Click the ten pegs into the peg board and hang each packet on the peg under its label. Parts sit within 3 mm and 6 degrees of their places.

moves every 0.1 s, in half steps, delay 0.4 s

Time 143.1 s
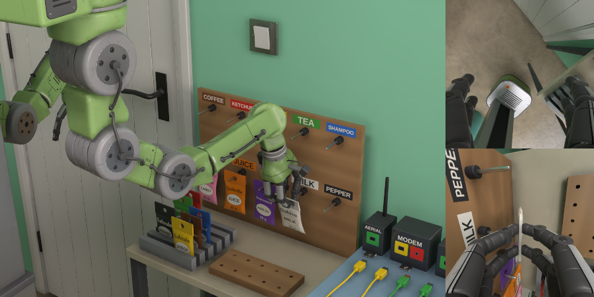C524 R535712643521594527442534426000t518494647i518509646m482507647r482492646e468657571 L401688701500600500599500511126t518574647i518426647m482426647r482574647e374653634

hold
R505498507503500497500
R511498515505500494500
R514500521508500494500
R517498520510500492500
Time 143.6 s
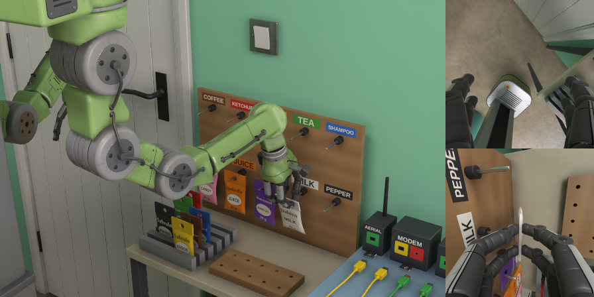C524 R535712644521594527442534426000t518494647i518509646m482507647r482492646e468657571 L402688701500600500599500511126t518574647i518426647m482426647r482574647e374653634

R514500518510500492500
R514498518508500494500
R512500516508500494500
R514500515508500494500
hold
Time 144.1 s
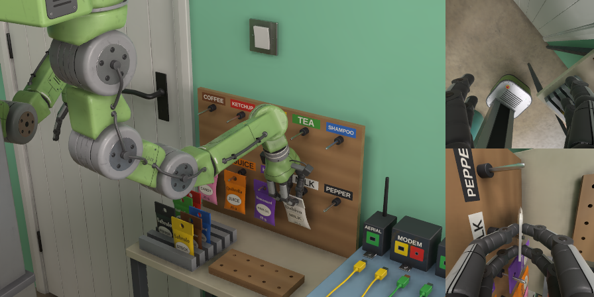C524 R538712648526591533444542428000t518494647i518509646m482507647r482492646e468657572 L402688701500600500599500511126t518574647i518426647m482426647r482574647e374653634

R503498503
Ri500487494m500487494
hold
Rt500507497i500490496m500490496r500510496
Rt500502499i500497499m500496499r500503499
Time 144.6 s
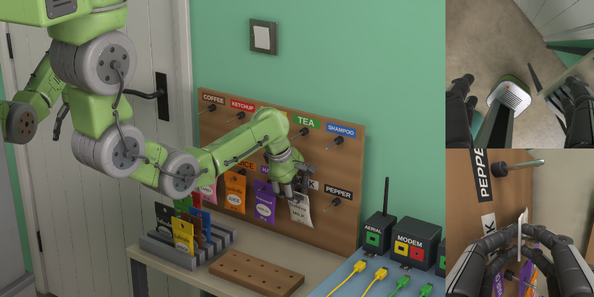C524 R541713652529588537446547430000t518494647i518509646m482507646r482492646e469658573 L402688701500600500599500511126t518574647i518426647m482426647r482574647e374653634

Rt500499500i500501500m500501500r500499500
Rt500499500i500502500m500501500
Rt500499500i500502500m500502500r500499500
Rt500498500i500502500m500502500r500498500
Rt500497499i500503500m500504499r500497499
hold
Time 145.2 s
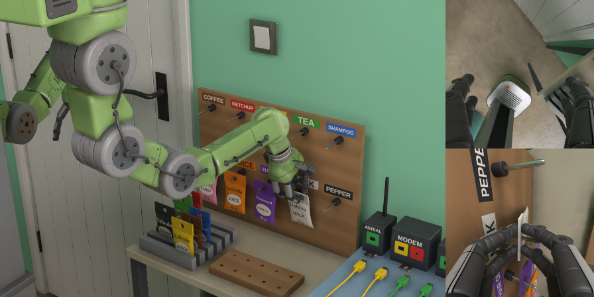C524 R541713652529588537446547430002t518492647i518510646m482508647r482490647e469658573 L402688701500600500599500511126t518574647i518426647m482426647r482574647e374653634

Rm500502500
Rt500498500i500499500
Rr500500501
Rt500499500i500499500
Rr500501500
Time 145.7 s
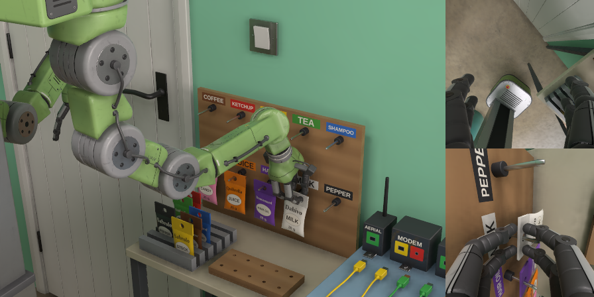C524 R541713652529588537446547430008t518489647i518513646m482512646r482488646e469658573 L402688701500600500599500511126t518574647i518426647m482426647r482574647e374653634

hold
hold
hold
hold
hold
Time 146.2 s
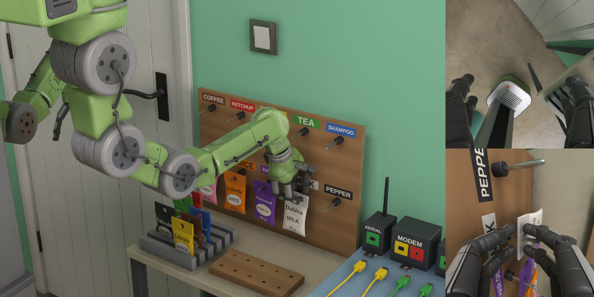C524 R541713652529588537446547430009t518488647i518512646m482512647r482487647e469658573 L402688701500600500599500511126t518574647i518426647m482426647r482574647e374653634

R497486494t500498500i500502500m500502500r500497500
R489472488
R473466467r500498500
R448472450499500501500
R410486462492500506500
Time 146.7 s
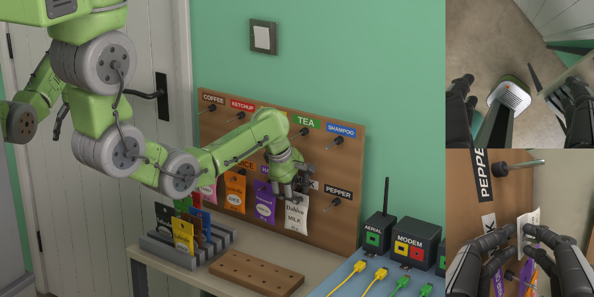C524 R541713652529588537446547430009t518488647i518512646m482512647r482488646e469658573 L402688701500600500599500511126t518574647i518426647m482426647r482574647e374653634

R378500492485500511500
R361510520481502515500
R357516533480502517500
R358518538478500518500
R356518537478500518500
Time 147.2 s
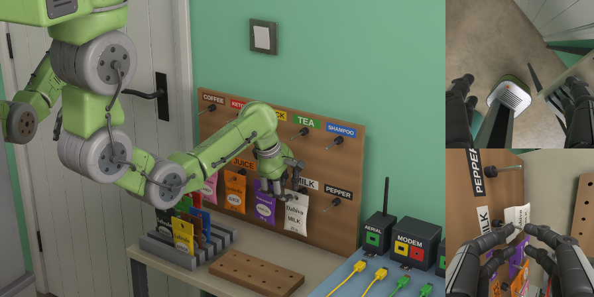C524 R528707644527590534445543429012t518486647i518514646m482514647r482486646e459660565 L402688701500600500599500511126t518574647i518426647m482426647r482574647e374653634

R356514537478500518500
R357514536480500517500
R359516534481500518500
R366516532481502518500
R392512527484502515500
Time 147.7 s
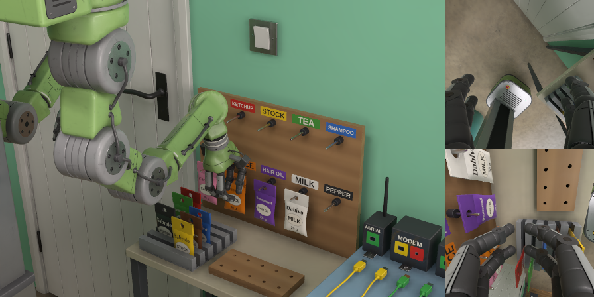C524 R492711652514597517439522424012t518486647i518514646m482514647r482486646e453658572 L402688701500600500599500511126t518574647i518426647m482426647r482574647e374653634

R426506519491500510500
R459502509495500506500
hold
hold
hold
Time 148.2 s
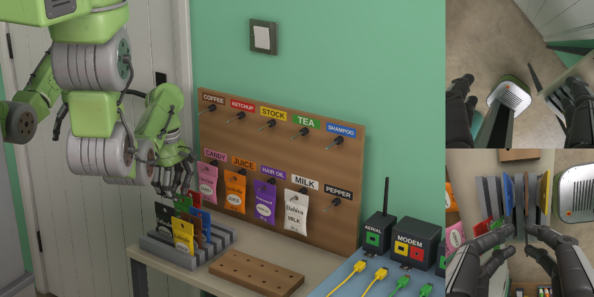C524 R462715660503600502437503423012t518486647i518514646m482514647r482486646e448655582 L401688701500600500599500511126t518574647i518426647m482426647r482574647e374653634

hold
hold
R501500499
R501500499
hold
